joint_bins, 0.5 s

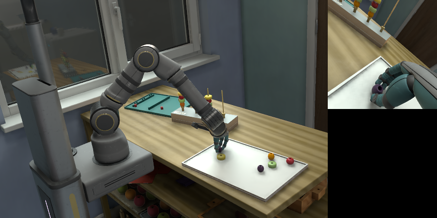R joints 28 36 -14 110 74 46 -108, 440 -179 25, -4 20 -98, 98 22 0, 16, tips 13 23 105, 20 52 105, 5 52 105. Torso joints 528. Base. Camera -477 -1148 746, 53 76 -37, 79 -61 -12

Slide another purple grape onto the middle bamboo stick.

121 113 124 131 116 130 147 2 128 128 128 128 127 128 128 127 127 128 128 128 128
